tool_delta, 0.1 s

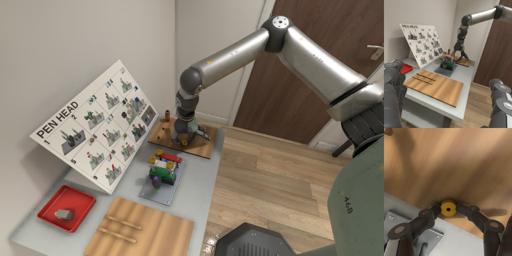R 8 611 467, -1 100 0, 94 1 33, 21, tips 0 -19 145, 23 102 130, 0 19 146, -23 103 129. L -50 417 -138, -7 7 100, 100 -6 8, 126, tips 0 76 145, 23 -74 147, 0 -74 147, -23 -74 147. Base. Camera 642, 5 74 67, 100 -7 0

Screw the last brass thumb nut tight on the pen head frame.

R499500491500500500483t500511495i500495504m500483493r500494505 L500500500 B500500500
